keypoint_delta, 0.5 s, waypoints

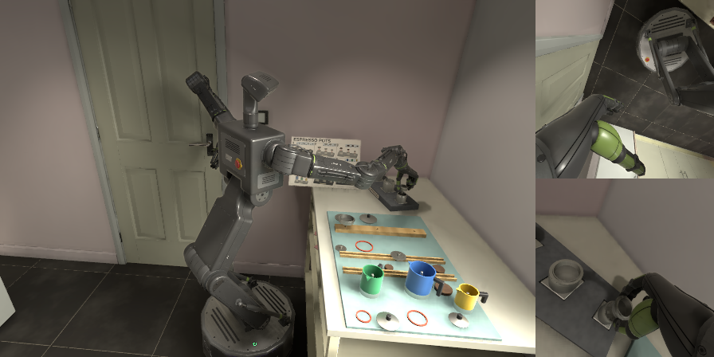R 684 676 1381, 0 100 1, 96 0 26, 35, tips 15 22 125, 24 72 126, 6 72 125, -10 41 64, -21 40 58. L -279 623 1578, -51 30 -81, -3 -94 -33, 96, tips 15 12 123, 21 -106 124, 4 -106 125, -13 -107 122, -28 -104 102. Base. Camera 785, 1 42 91, 100 -2 0

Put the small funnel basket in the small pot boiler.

R499527500505500501496500499t500502500i500498500m500500500r500500500l500500500 L500500500500500500500500500 B500500500
